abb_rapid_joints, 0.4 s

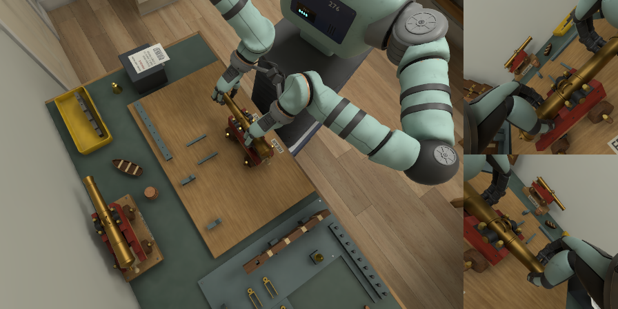R joints 130 40 -113 130 -140 86 -70, 432 -54 106, 0 0 -100, 97 -22 0, 21, tips 13 21 104, 18 55 105, 3 55 105. L joints 87 59 -72 131 79 -95 110, 467 92 107, -2 0 -100, -98 22 2, 30, tips 12 -18 105, 18 -61 105, 3 -61 105. Torso joints 172. Base. Camera 734 213 770, -26 -19 -95, -68 73 4
T_ROB_R: MoveAbsJ [129.8,39.7,-112.7,129.6,-139.7,85.9,-69.6], vmax, fine, tool0;
T_ROB_R: g_MoveTo 21.3;
T_ROB_R: Set_thumb [12.7,21.2,104.4];
T_ROB_R: Set_index [17.9,55.3,105.0];
T_ROB_R: Set_middle [3.0,54.9,105.3];
T_ROB_L: MoveAbsJ [86.7,59.5,-72.0,130.5,79.1,-94.6,110.2], vmax, fine, tool0;
T_ROB_L: g_MoveTo 30.4;
T_ROB_L: Set_thumb [12.3,-17.8,104.8];
T_ROB_L: Set_index [17.8,-60.5,105.2];
T_ROB_L: Set_middle [3.0,-61.0,105.3];
Set_torso [171.8];
Set_base [0.0,0.0,0.0];

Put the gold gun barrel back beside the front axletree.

T_ROB_R: MoveAbsJ [131.4,41.1,-111.8,130.1,-137.6,85.9,-71.3], vmax, fine, tool0;
T_ROB_R: g_MoveTo 37.1;
T_ROB_R: Set_thumb [12.7,14.6,104.4];
T_ROB_R: Set_index [17.9,64.3,105.0];
T_ROB_R: Set_middle [3.0,64.5,105.3];
T_ROB_L: MoveAbsJ [88.5,60.3,-71.2,130.8,81.8,-95.1,110.0], vmax, fine, tool0;
T_ROB_L: g_MoveTo 44.8;
T_ROB_L: Set_thumb [12.3,-10.8,104.8];
T_ROB_L: Set_index [17.8,-66.5,105.2];
T_ROB_L: Set_middle [3.0,-67.7,105.3];
